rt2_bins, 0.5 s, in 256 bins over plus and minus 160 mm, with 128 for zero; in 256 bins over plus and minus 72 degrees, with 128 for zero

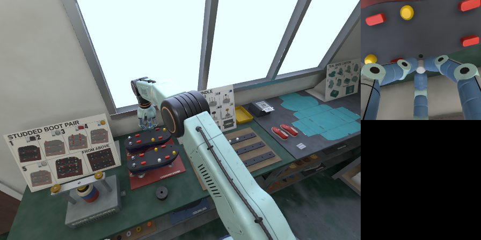R 653 136 171, 0 0 -100, 70 71 0, 10, tips 0 -13 146, 11 6 146, -12 7 146. Base. Camera 48 181 767, 69 -26 -68, -35 -94 0

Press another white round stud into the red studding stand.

0 127 128 120 128 128 128 255 128 128 128 128 128 128 128 128 128 128 128 128
